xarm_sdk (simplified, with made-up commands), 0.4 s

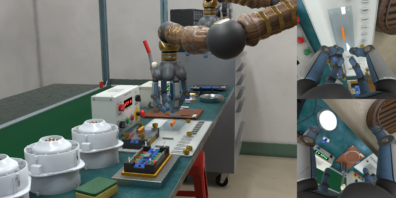R 621 -349 275, 0 0 -100, 0 100 0, 195, tips 0 -110 179, 109 0 179, 0 109 179, -109 0 179. L 682 169 106, 0 1 -100, -78 -63 -1, 31, tips 0 26 179, 26 0 179, 0 -25 179, -26 0 179. Base. Camera 272 1627 426, 32 -93 -18, -95 -32 -3
right.set_servo_cartesian([621.5, -348.9, 274.8, -180.0, -0.1, 180.0])
right.set_gripper_position(850)
right.move_thumb(0.0, -109.6, 178.9)
right.move_index(109.4, 0.0, 179.0)
right.move_middle(0.0, 109.4, 179.0)
right.move_ring(-109.4, 0.0, 179.0)
left.set_servo_cartesian([682.0, 168.5, 106.2, -179.7, 0.2, -51.3])
left.set_gripper_position(137)
left.move_thumb(0.0, 25.9, 178.7)
left.move_index(25.7, 0.2, 178.8)
left.move_middle(0.0, -25.2, 178.7)
left.move_ring(-25.7, 0.3, 178.6)
base.move(0.0, 0.0, 0.0)

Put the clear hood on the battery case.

right.set_servo_cartesian([621.5, -349.5, 274.7, -180.1, -0.1, 180.0])
left.set_servo_cartesian([688.1, 109.2, 73.7, -180.2, 0.2, -44.1])
left.set_gripper_position(139)
left.move_thumb(0.0, 26.0, 178.7)
left.move_index(25.8, 0.2, 178.8)
left.move_middle(0.0, -25.6, 178.8)
left.move_ring(-25.5, 0.3, 179.4)
base.move(0.0, -0.1, 0.0)
